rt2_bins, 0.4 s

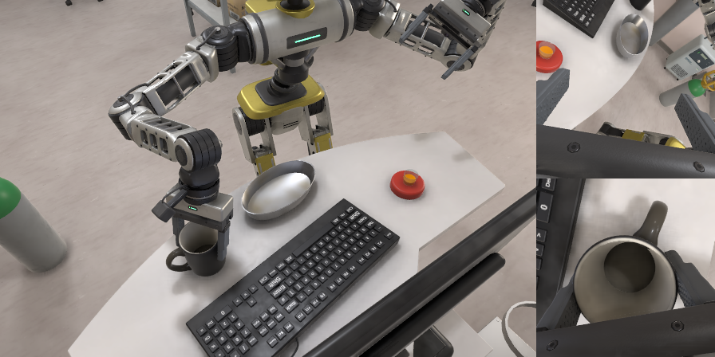R 512 -440 1025, 22 -23 -95, -70 -71 0, 79. L 383 142 1200, 16 -85 -51, -84 -38 38, 110. Camera 911 -448 1643, -61 24 -76, 41 91 -4

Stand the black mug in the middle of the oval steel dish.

0 127 130 145 128 128 128 99 128 128 128 128 128 128 0
